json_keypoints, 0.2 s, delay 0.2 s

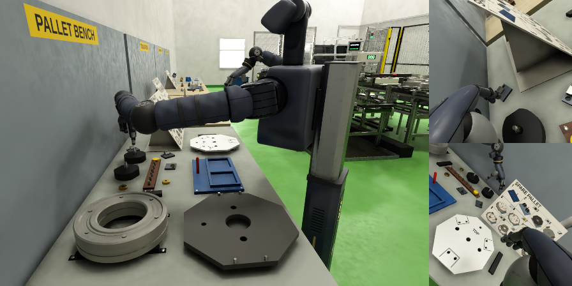R 441 -310 281, 0 0 -100, 64 77 0, 96, tips 15 -12 123, 21 106 124, 4 106 125, -13 107 122, -28 104 102. L 685 211 109, 0 -1 -100, -79 61 0, 96, tips 15 12 123, 23 -106 124, 6 -106 125, -10 -40 66, -22 -39 60. Base. Camera -249 910 463, 54 -78 -32, -82 -57 0
{"right": {"points": [440.5, -309.7, 401.2, 403.3, -354.3, 281.3, 477.8, -265.4, 281.2], "thumb": [15.0, -12.1, 123.1], "index": [21.1, 105.7, 124.2], "middle": [4.0, 106.4, 125.3], "ring": [-12.5, 106.8, 121.6], "little": [-28.2, 104.4, 102.2]}, "left": {"points": [685.5, 211.8, 228.7, 639.1, 246.6, 108.6, 731.0, 175.7, 108.7], "thumb": [15.1, 12.3, 123.0], "index": [23.2, -105.6, 124.3], "middle": [6.0, -106.2, 125.3], "ring": [-10.0, -39.7, 66.4], "little": [-21.7, -39.2, 59.5]}, "base": [0.0, 0.0, 0.000]}

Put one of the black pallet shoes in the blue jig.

{"right": {"points": [440.4, -309.9, 401.2, 403.2, -354.4, 281.2, 477.7, -265.5, 281.2], "thumb": [14.9, -12.0, 123.1], "index": [21.1, 105.6, 124.3], "middle": [3.9, 106.3, 125.3], "ring": [-12.6, 106.7, 121.6], "little": [-28.2, 104.3, 102.2]}, "left": {"points": [685.6, 211.4, 224.4, 639.5, 246.2, 104.3, 731.4, 175.5, 104.5], "thumb": [15.1, 12.0, 123.1], "ring": [-9.8, -39.6, 66.9], "little": [-21.5, -38.6, 60.2]}}
